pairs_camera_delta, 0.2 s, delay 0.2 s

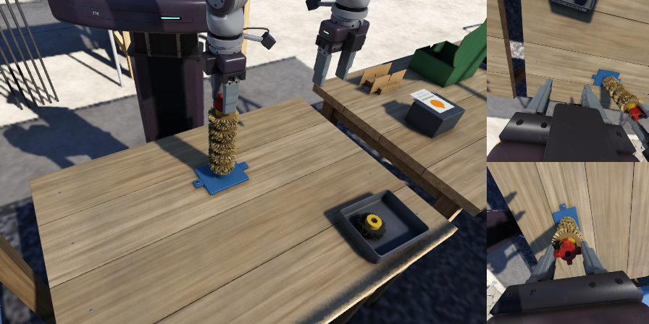R -43 -137 702, -7 70 71, 45 65 -61, 49. L 198 -196 719, -6 70 71, -85 33 -40, 60. Base. Camera 1414, 7 -70 -71

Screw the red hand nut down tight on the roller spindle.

R: position x=+1 y=-1 z=+0 rotation rx=-1.1 ry=+14.6 rz=+15.3 grip=-9 | L: position x=+0 y=+0 z=+0 | base forward=+0 left=+0 turn_left=+0.0
